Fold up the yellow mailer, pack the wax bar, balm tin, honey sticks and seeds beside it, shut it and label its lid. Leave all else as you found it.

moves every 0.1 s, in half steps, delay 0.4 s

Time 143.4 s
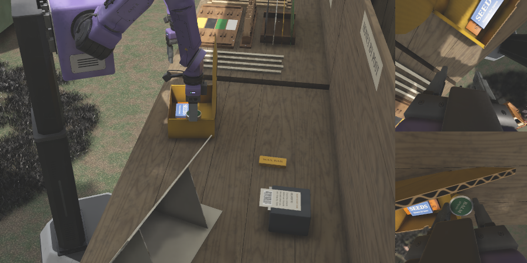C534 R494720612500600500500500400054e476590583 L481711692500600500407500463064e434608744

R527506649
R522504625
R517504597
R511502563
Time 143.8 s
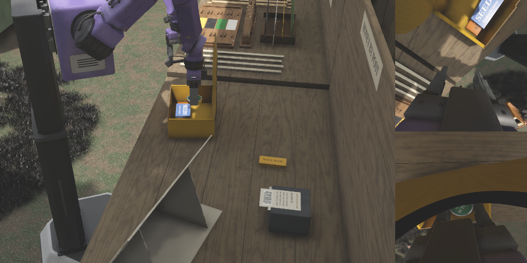C534 R498721641500600499500499400054e480596598 L481711693500600501407500462064e434608744

R505500534
hold
hold
hold
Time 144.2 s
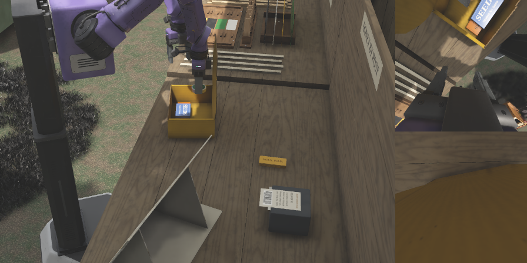C534 R500721657500600500500500400054e482602607 L481711693500600501407500462064e434608744

hold
R502536504500502500500
R502572504498504499500
R503600502e519568541
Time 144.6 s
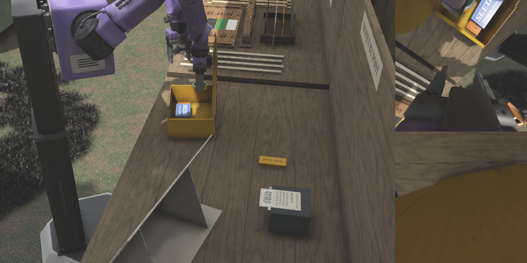C534 R501721659500600500500500400054e482603608 L481710692500600501407500462064e434608744

R503602502
R500590500
R498574499
R498556499
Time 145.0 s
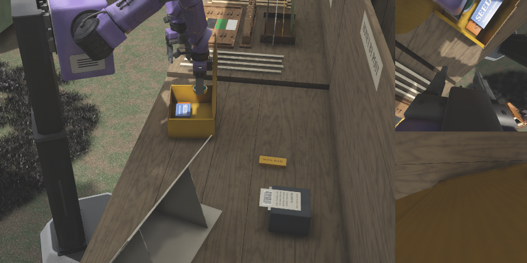C534 R501730660500600500499500400054e483608612 L481710692500600501407500462064e434608744

R500540500
R499524502
R500512500500500500510
R500504500500500500508
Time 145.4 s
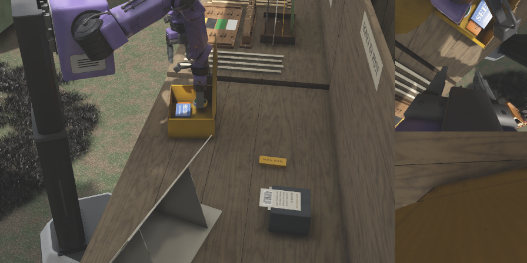C534 R501743660500600500499500400054e485618617 L481710692500600501407500462064e434608744

hold
hold
hold
hold
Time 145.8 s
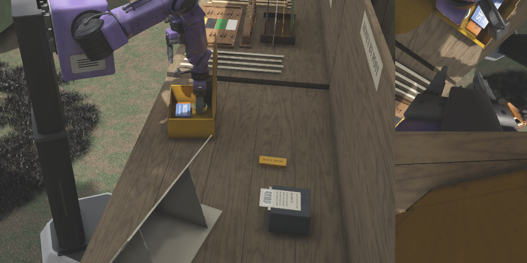C534 R501746660500600500499500400062e485620618 L481711693500600501407500462064e434608744

R500450500
R501398498e489426462
R499356494e480396443
R495344484e474392428
R488350456
R484366424499502502500
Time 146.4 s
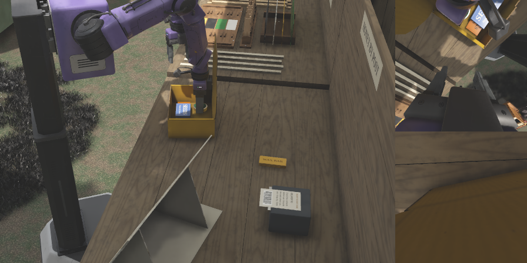C534 R501743660500600500499500400062e485616616 L481711693500600500407500462064e434608744

R477388393
R474406371499504502500e451416372
R467418359e444428361
R468422355499504502500e434440354
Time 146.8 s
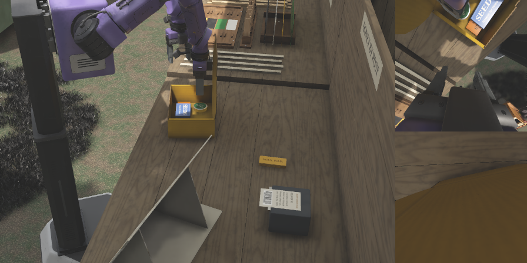C534 R501719656501600500498500400062e480598604 L481711693500600500407500462064e434608744

R477424353499504502500e425454350
R488426354499506502500e419470351
R518432361e429490360
R552438369499504502500e445508380
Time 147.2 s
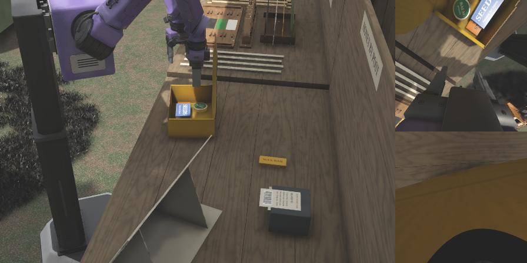C534 R497704637501600500497500400062e471586583 L481711693500600500407500462064e434608744

R585448379499504502500e467522403
R606460387499506502500e491532428
R619490399e521540455
R627520410497506500500e548548476
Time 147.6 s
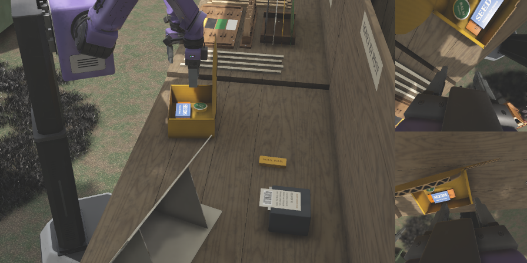C534 R497692614501600500494500400062e460582560 L481710692500600500407500462064e434608744

R627556422
R626582431497506500500
R622598439
R622606443498506499500
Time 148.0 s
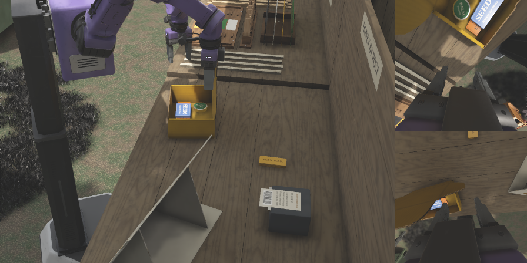C534 R513687598500600501491501400062e461588550 L481710692500600501407500462064e434608744

R620608445
R619608446500504497500e579606524
R614604447500504497500e573612526
R606596451500504497500
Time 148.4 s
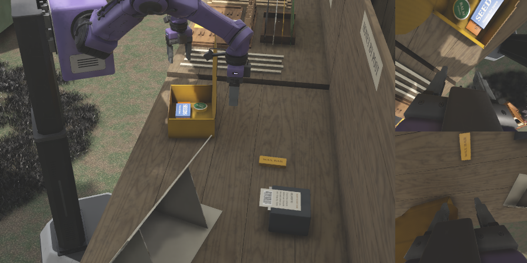C534 R533699587499600500489500401062e475599552 L481710692500600501407500462064e434608744

R588582458500504497500
R569564467
R543542479
hold
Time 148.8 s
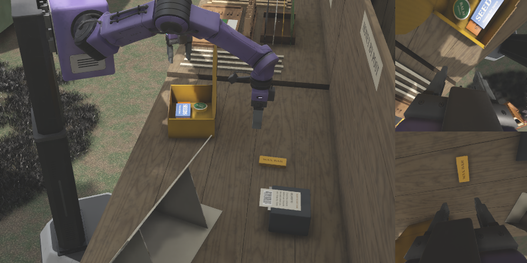C534 R551715580499600500487500401062e487616557 L481710692500600501407500462064e434608744

hold
hold
hold
R501500498
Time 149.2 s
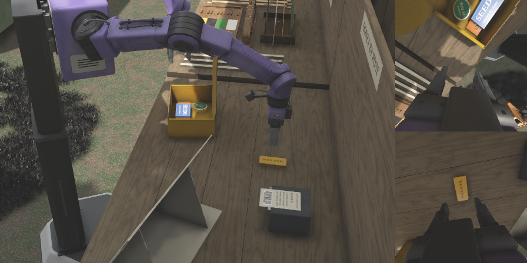C534 R562724575499600500485500401062e492626561 L481711692500600501407500462064e434608744

R501508498500502500500
R503542500500508500500
R503582500500514500500
R503606500
R503606500500508500500
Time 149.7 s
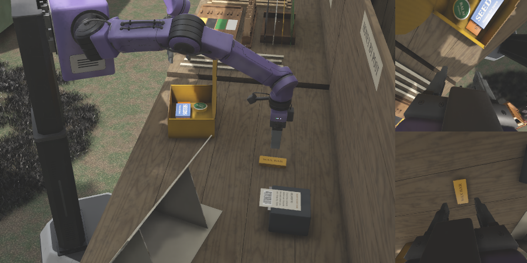C534 R562725574500600500485500401062e492627561 L481710692500600501407500462064e434608744

R502588501
R500566500
R498540499
R498520499501502498500
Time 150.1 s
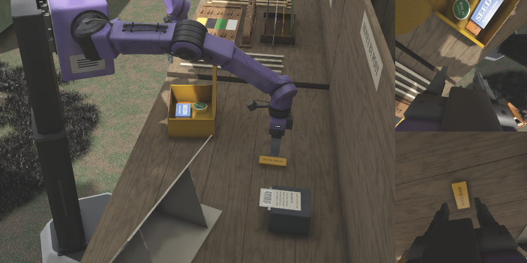C534 R563737574499600500480500402062e494637565 L481710692500600501407500462064e434608744

hold
R500502500500500500496
R500500500500500500500
R500500500500500500496
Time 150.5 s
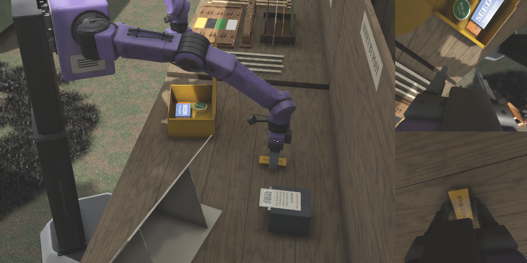C534 R563747574499600500478500402062e495644567 L481710692500600501407500462064e434608744

hold
R500500500500500500496
hold
R500498500500500500496
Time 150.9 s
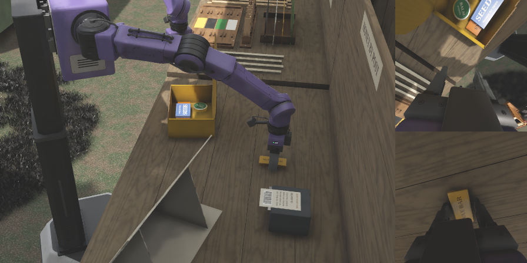C534 R563748574500600500478500402054e495644567 L481711692500600501407500462064e434608744

hold
R499498502500500500496
hold
R500500500500500500496
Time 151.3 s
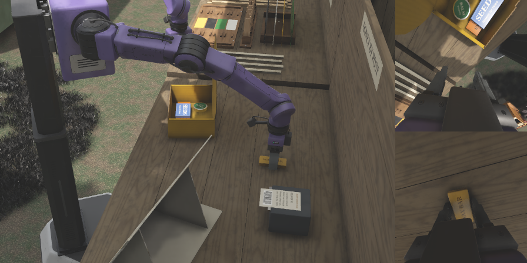C534 R563748574500600500478500402046e495644567 L481710692500600501407500462064e434608744

R500500500
R500500500500500500496
hold
hold
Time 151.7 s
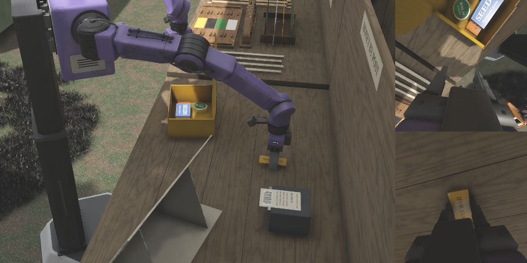C534 R563747574500600500478500402042e495644567 L481710692500600501407500462064e434608744

R491450498
R478406496500498500500e484406458
R443386490500496500500e462368430
R398400487500494500500e445364417
R361426486500494500500e431372414
R342446492500492503500e423384426
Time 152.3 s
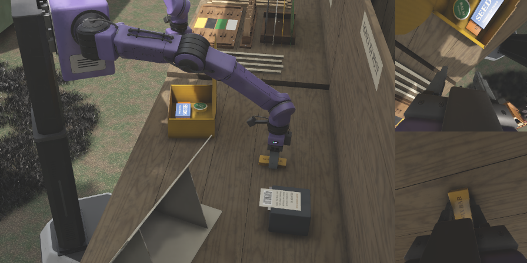C534 R563745574500600500478500402041e494638565 L481711692500600501407500462064e434608744

R334460506500492503500e426398445
R333468523500492503500e431406469
R331472539500492503500e439410492
R333472548500490503500e446412515
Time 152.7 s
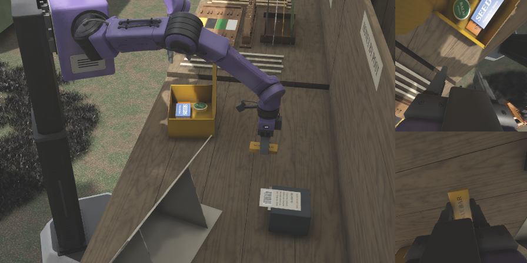C534 R545728572501600500481500402041e485617552 L481710692500600501407500462064e434608744

R335474555500492503500e452414534
R343476561500492503500e461418553
R368480584500492503500e482434579
R401486611499490502500e505452601
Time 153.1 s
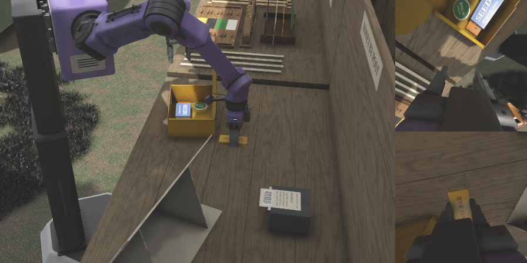C534 R522724575501600500486500401041e475602549 L481711692500600501407500462064e434608744

R448494638499490502500e528478613
R484504653502490501500
R508508658502490501500
R518508650
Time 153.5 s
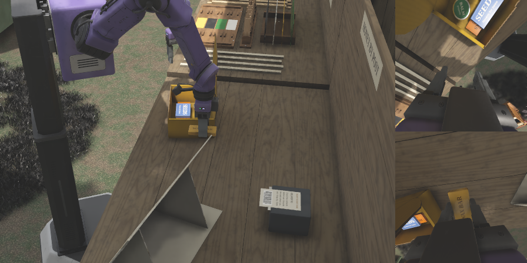C534 R500720586501600500490500400041e471591561 L481710692500600501407500462064e434608744

R516506629502494501500
R514504602503494500500e525526553
R508504566e516520529
Re509512512
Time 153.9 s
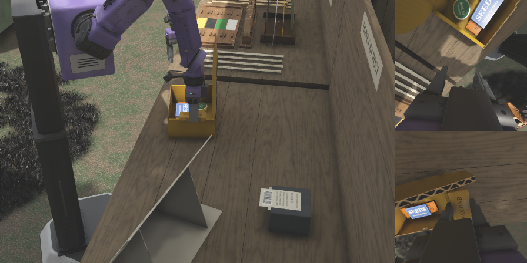C534 R497721609500600499496499400041e477591578 L481711693500600501407500462064e434608744

hold
R499500504502500501500
hold
hold
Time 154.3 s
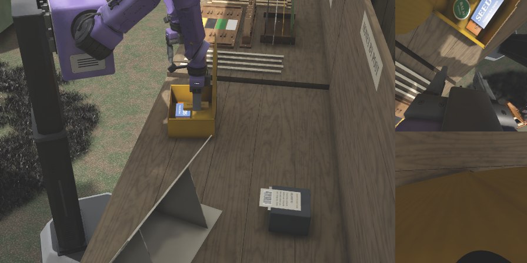C534 R499721624500600499499499400041e480595585 L481711693500600501407500462064e434608744

R502536501
R502572501500498500500
R502600501
R500604503
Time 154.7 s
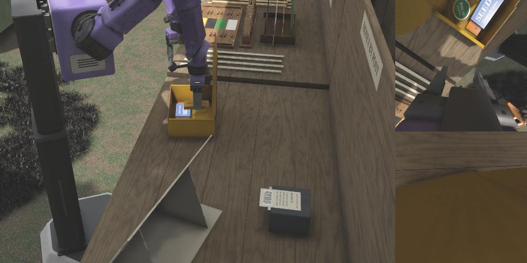C534 R499722625500600500499500400041e481595585 L481710692500600501407500462064e434608744

R499592502
R497574500
R498556499
R498540499
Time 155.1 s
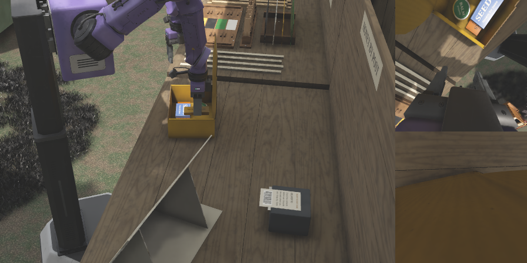C534 R499732625500600500499500400041e486603593 L481710692500600501407500462064e434608744

R500526500
R500514500500500500510
R500504500500500500508
hold
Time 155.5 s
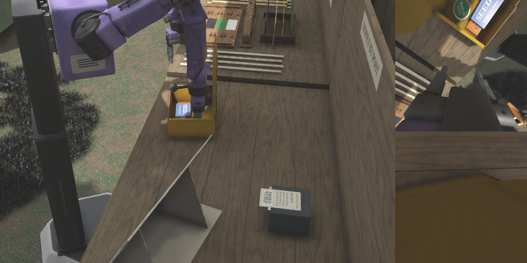C534 R499744625500600500500500400041e488610601 L481710693500600501407500462064e434608744

hold
hold
hold
hold
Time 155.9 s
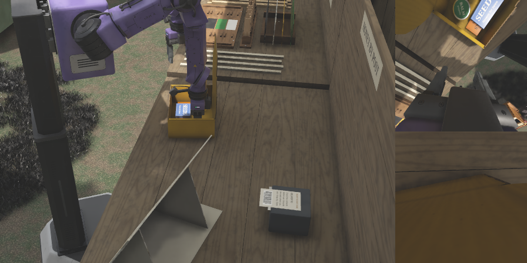C534 R499746625500600500500500400041e488611601 L481710693500600501407500462064e434608744

hold
R500454500e492466464
R500406500e478432436
R500368500e461408411
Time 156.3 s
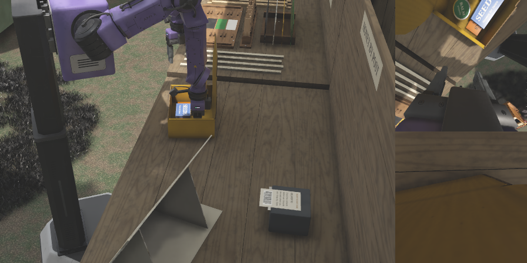C534 R499746625500600500500500400050e488611602 L481711693500600501407500462064e434608744

R496356499500496500500e451408404
R488366496500482500500e449422405
R480384493499466502500e452438410
R473418490499452502500e464462424
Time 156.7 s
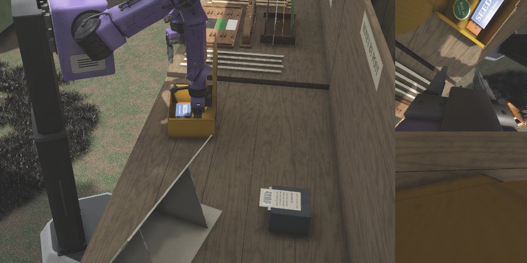C534 R499738625500600500499500400050e486603594 L481711693500600500407500462064e434608744

R470448487499442502500e476480438
R466470485500436500500e484492448
R466478485500434500500e488496452
R465482484498434499500e489500454
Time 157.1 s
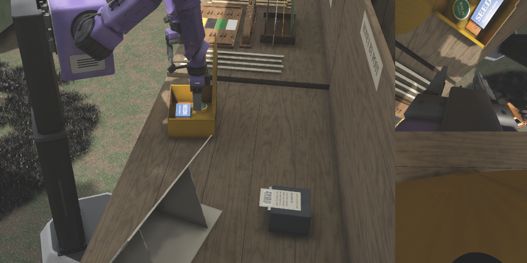C534 R498718624500600500510500400050e478592580 L481710692500600500407500462064e434608744

R468482486498438499500
R476488489500454500500
hold
hold
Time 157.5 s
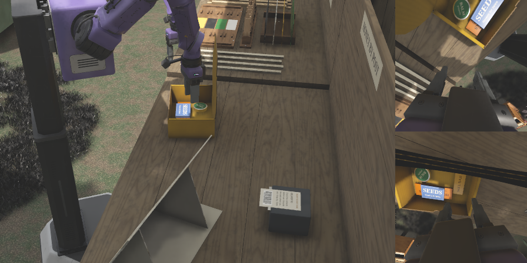C534 R492712622500600500542500409050e476591572 L481710692500600500407500462064e434608744

hold
hold
hold
B497500495
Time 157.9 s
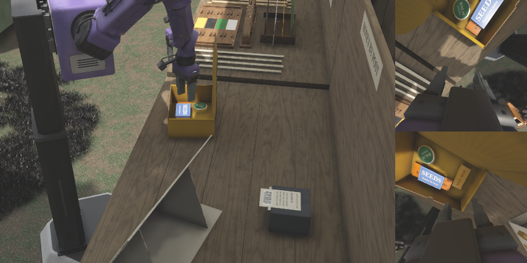C534 R489710620500600500563500422050e475591568 L481710692500600501407500462064e434608744

B490500482
B480501464
L496496495 B471501448
R493496492 B465502439
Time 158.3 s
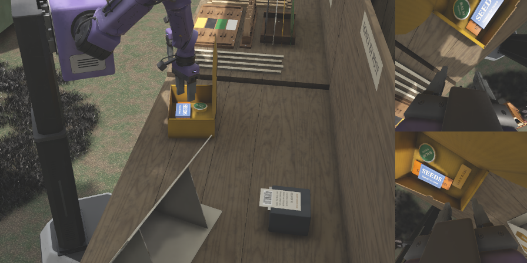C534 R489711620500600500563500422050e474592567 L481711692500600500407500463064e434608743

L495496494 B464502437
B467502443
B474501456
R504502505 B483501472
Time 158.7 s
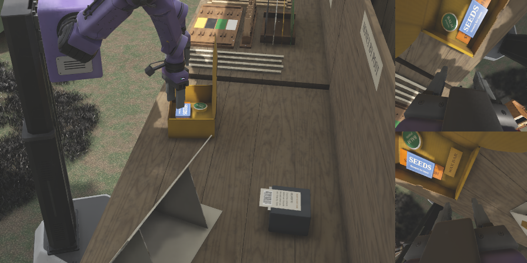C534 R475711604500600500552500414050e453592553 L477711676500600500403500476064e438608733

L505504506
R505502504
hold
R503500502
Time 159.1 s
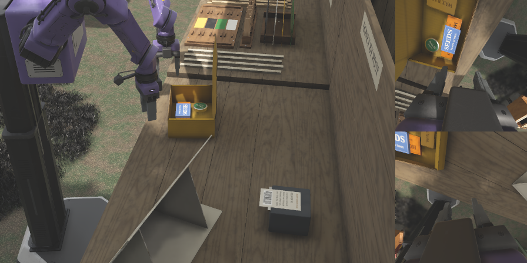C534 R457710589501600500539500408050e429591542 L469710660501600501401501490064e439608722

L497498500
hold
hold
hold
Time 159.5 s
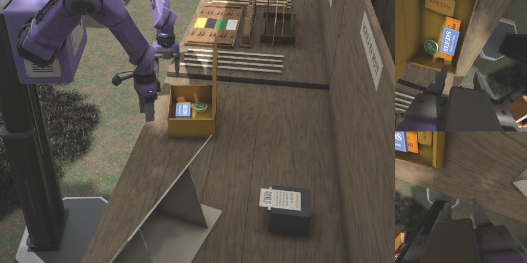C534 R458711589500600500539500408050e430591542 L471711660500600500401500490064e439608722

R522488507499520512500 L529488534484502498496
R542474514499540522500 L556476566470504497500
R556462522497556530500 L579466595455506497500
R561456528499562534497 L586464609451508496496
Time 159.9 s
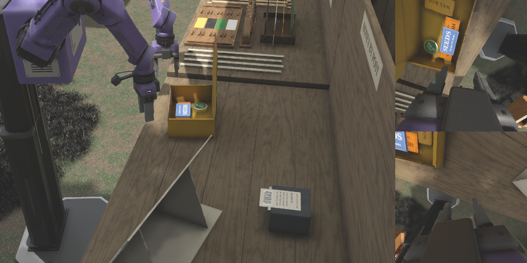C534 R457710589500600500539500408050e429591542 L470710660500600500401500490064e439608722

R565454530500564537500e536524519 L593462613450508498500e429582616
R565454526501564536500e536528519 L595460610451508496496
R565456523504564535500 L601458602448506496500
R565456523507566535500 L605456593448506496496
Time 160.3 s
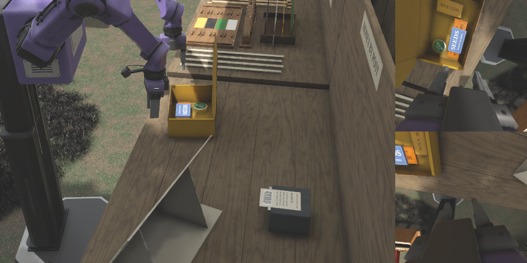C534 R465706591487599501515502401050e433594544 L480706672501598481400500492056e431615740

R565456526512566534500 L609456571450506498500
R567456527513566532496 L608458545452506497496
R567456524516564532500 L596466514460506497500
R566456522519564531500 L578472495468504496496
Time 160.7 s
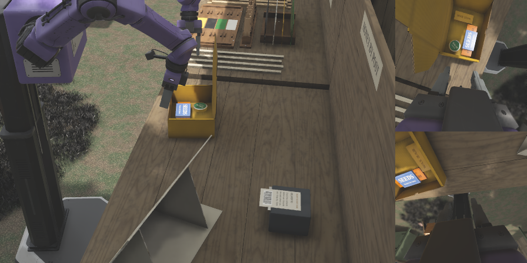C534 R475699595470595509479503402047e438598547 L495699688501589455400499496048e424627752

R566456522523564529500 L548482488480502497500
R566456522525566526500 L524490491
R565454523527566525500
R565454523529566521497e504530468
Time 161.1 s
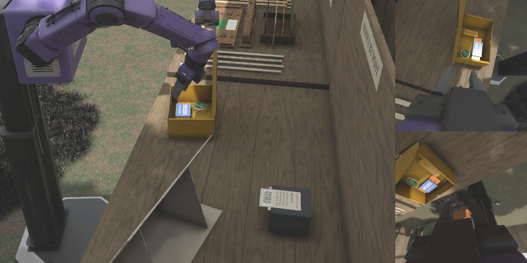C534 R486692599460587529445503416043e443603549 L511694694500576435400500500040e431633747

R565456523530566520500e499526464
R568456523531566515500e494522461
R566456522532564514500e489516462 L500500500
R566456522533564512500
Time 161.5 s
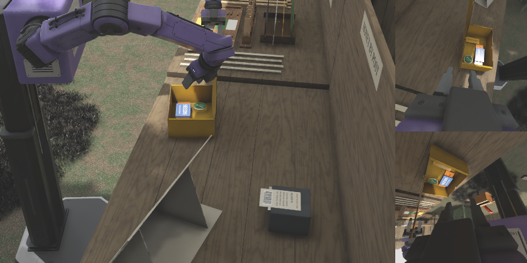C534 R496685603463576554419503441040e445608546 L514693693500573432400501500040e433635745

R562456521533562509500
R556460519530558510500
R540472513522540507500
R522484507512524504500
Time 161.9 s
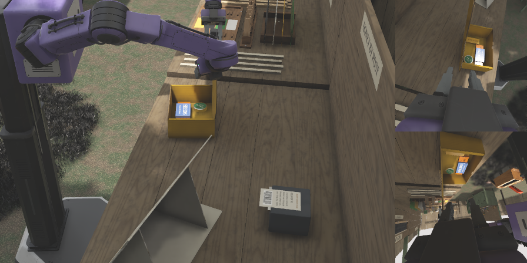C534 R506678607481562576404503474040e444611540 L514693693500573432400501500040e433634745

hold
hold
hold
hold
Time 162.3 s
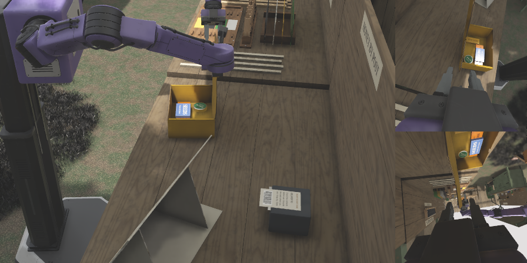C534 R514673609499550586400500499040e442612536 L514693693500573432400501500040e433634745

R497514520500498497494 L496516482500500500494
R496526539500498497488 L495534464501500498488
R494536555500498497500 L493548452
R498534556500498497494 L497550453498500499494
R498526543 L499538464
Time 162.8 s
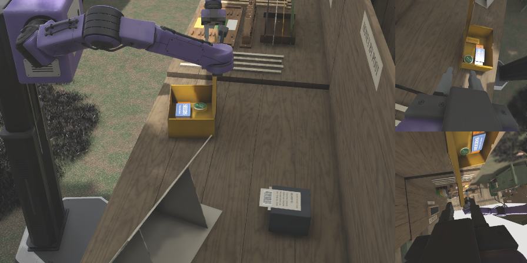C534 R514672610501550587400500501040e441612536 L514693693500573432400501500040e433634745

R500514527500500500500 L499522477
L498510489
R498502506
hold
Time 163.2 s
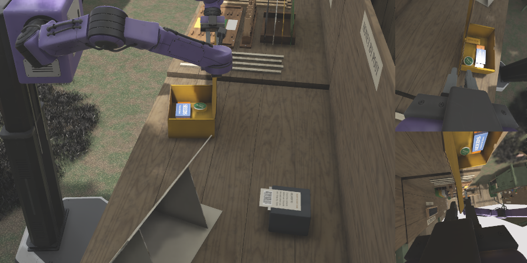C534 R513677617500550587400502499022e444613540 L513700686501573432400501500022e435637743

R499500502500500500494 L500500500501500498494
R500500500
hold
hold
